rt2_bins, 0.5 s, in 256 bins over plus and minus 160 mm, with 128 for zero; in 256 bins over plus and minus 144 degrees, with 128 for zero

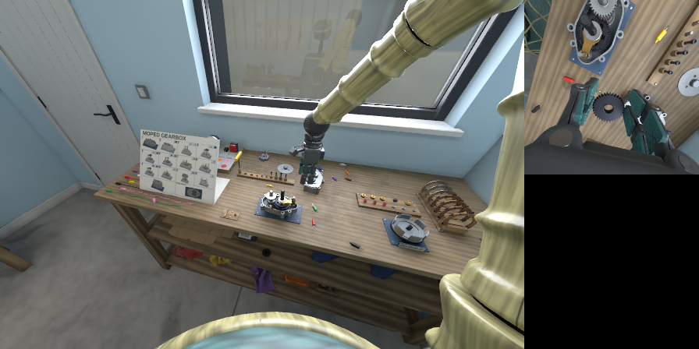R 686 -268 157, 1 0 -100, 98 -19 1, 53. Base. Camera 136 -12 619, 78 -10 -62, -13 -99 0

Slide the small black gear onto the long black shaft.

0 100 209 133 128 128 120 158 128 128 128
